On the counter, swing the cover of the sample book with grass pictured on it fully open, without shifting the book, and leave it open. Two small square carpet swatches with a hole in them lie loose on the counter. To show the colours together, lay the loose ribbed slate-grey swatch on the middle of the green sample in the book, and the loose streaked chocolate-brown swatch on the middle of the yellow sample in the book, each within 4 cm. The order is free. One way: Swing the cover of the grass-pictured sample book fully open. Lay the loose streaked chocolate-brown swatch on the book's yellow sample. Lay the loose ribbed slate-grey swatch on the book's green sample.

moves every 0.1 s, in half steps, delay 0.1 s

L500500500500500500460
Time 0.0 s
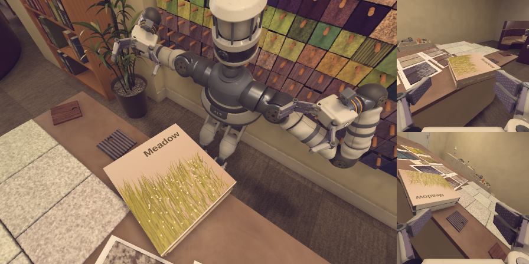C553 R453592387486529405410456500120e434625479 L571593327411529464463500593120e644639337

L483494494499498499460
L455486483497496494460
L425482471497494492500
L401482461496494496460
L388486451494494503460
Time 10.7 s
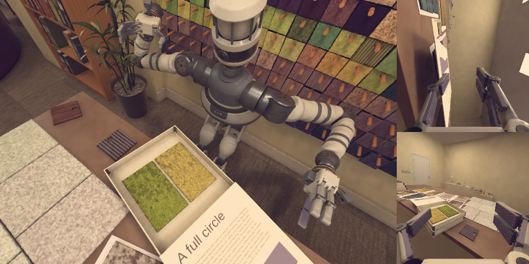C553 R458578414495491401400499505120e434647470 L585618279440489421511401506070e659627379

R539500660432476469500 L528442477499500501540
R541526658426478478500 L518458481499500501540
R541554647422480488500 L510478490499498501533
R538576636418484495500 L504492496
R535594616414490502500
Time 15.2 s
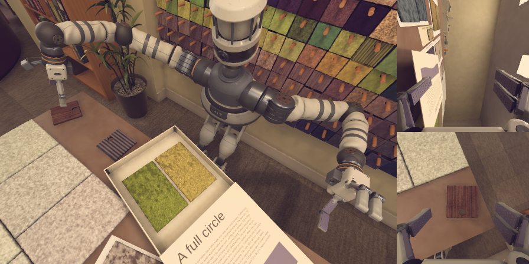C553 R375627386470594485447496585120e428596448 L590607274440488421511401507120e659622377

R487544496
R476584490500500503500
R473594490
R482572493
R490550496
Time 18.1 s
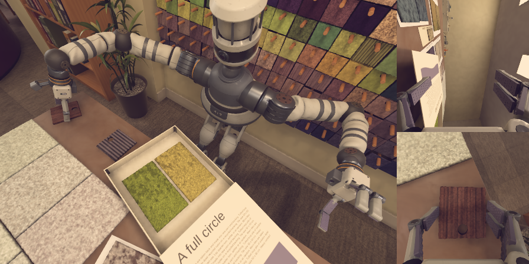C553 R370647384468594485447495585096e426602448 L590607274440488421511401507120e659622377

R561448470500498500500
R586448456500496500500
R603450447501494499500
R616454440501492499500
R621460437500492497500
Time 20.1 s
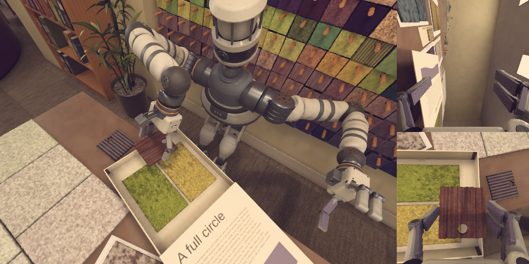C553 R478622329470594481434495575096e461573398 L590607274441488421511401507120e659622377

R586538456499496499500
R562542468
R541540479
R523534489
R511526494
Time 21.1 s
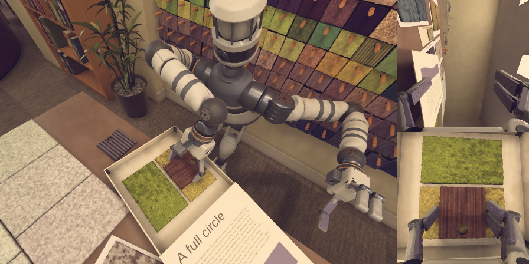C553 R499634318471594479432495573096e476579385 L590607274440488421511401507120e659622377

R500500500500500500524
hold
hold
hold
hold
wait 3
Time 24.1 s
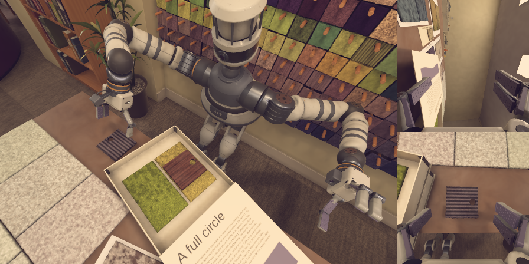C553 R437628351475592471418495557120e432586431 L590607274440488421511401507120e659622377

R481582479
R480592478501502499500
R486572483
R493550490
R494534494
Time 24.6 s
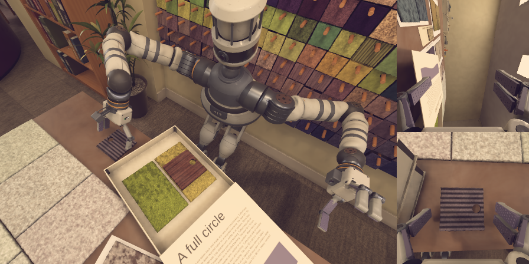C553 R434643347475593473419495558120e430592428 L590607274440488421511401507120e659622377

R497518497
hold
hold
hold
R500500500500500500469
hold
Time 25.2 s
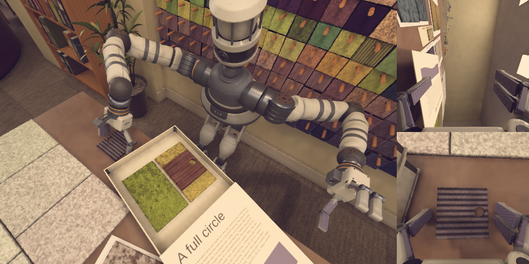C553 R433648346475593472418495558120e430593428 L590607274440488421511401507120e659622377

hold
hold
hold
hold
hold
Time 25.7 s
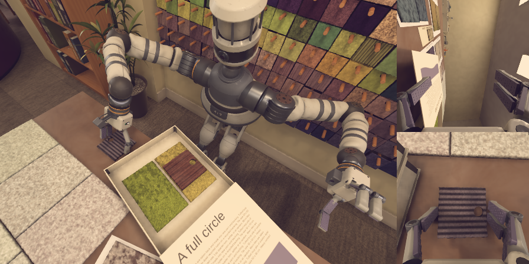C553 R433647347474593472418495558099e430593428 L590607274440488421512401507120e659622377

hold
R499488499500500500490
R500468497500500500490
R507436493
R517416489e517472483
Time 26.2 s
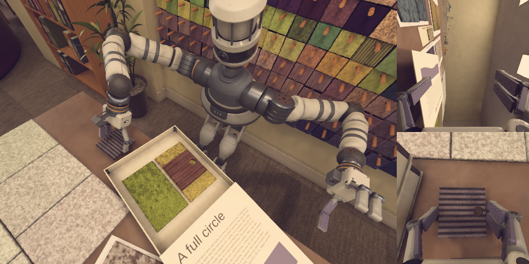C553 R433643346475593472418495558098e430592428 L590607274440488421511401507120e659623377

R531402474500504500500e529460464
R544402462500508500500
R560412447500510500500
R573428437500512500500
R584450426499512501500
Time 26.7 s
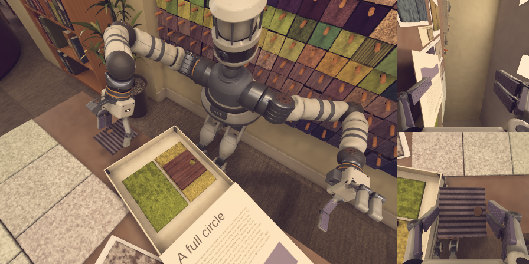C553 R444620338474593474422495562098e439582418 L590607274441488421511401507120e659622377

R589468419499512501500
R589490416499510501500
R586510413497510500500
R580530410496510501500
R572546410496510501500
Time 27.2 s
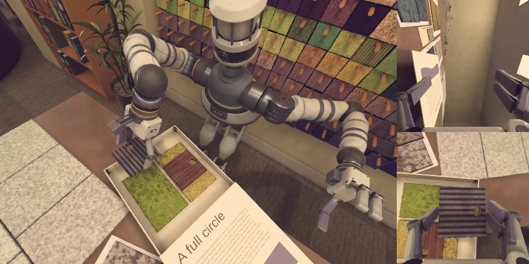C553 R468617315471593478429494570098e465578391 L590607274441488420511401507120e659622377

R555558422497508500500
R539562435497504500500
R522558449
R512550462
R505536475499500501500
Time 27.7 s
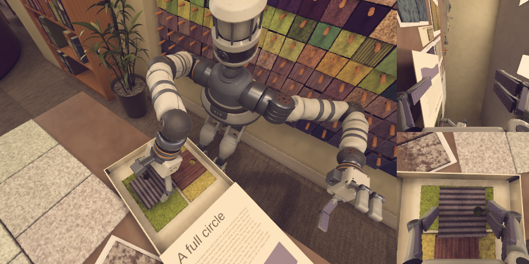C553 R477631300470593478432495573098e479589377 L590607274441488421511401507120e659622378

R500524483
R497514492
hold
hold
hold
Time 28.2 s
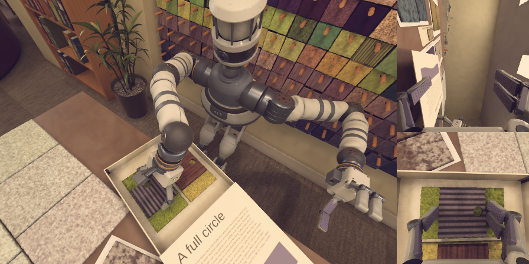C553 R477634298469593478432495573098e481592375 L590607274440488421511401507120e659622377

R500500500500500500522
hold
hold
hold
hold
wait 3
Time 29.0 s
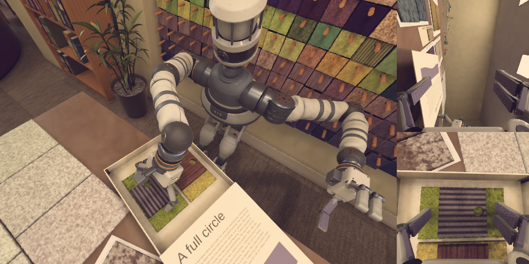C553 R477634298469593478432495573120e481592375 L590607274440488421511401507120e659623377

R500496503
R501476507
R502452516
R504432530
R505426541
R505426552
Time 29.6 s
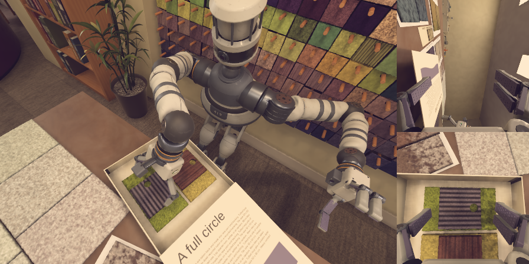C553 R478626301469593478432495573120e480587378 L590607274440488421512401507120e659623377

R506430559
R509434568
R509440571
R507454564
R506466551
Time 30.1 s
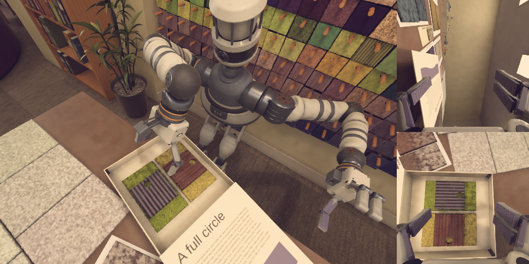C553 R480607317469592477432495573120e472573391 L590607274440488421512401507120e659623377

R503482531
hold
hold
hold
hold
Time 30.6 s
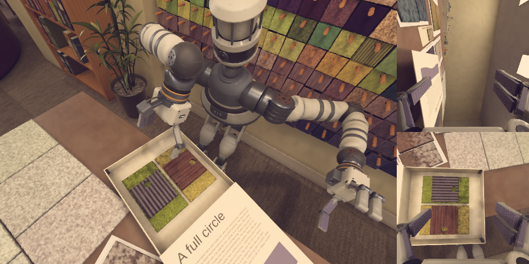C553 R480604323469593478432495573120e471571394 L590607274440488421511401507120e659623377

hold
hold
hold
hold
hold
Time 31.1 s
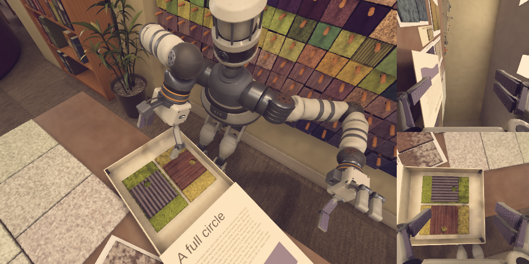C553 R480604323469593478432495573120e471571394 L590607274440488421511401507120e659622377

hold
hold
hold
hold
hold
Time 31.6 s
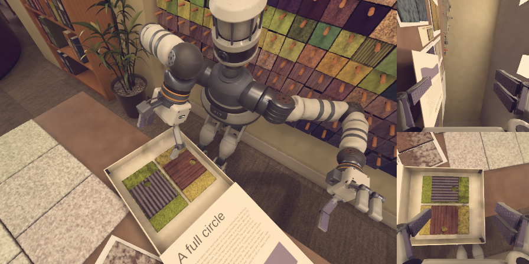C553 R480604323469593478432495573120e471571394 L590607274440488421511401507120e659622377

done
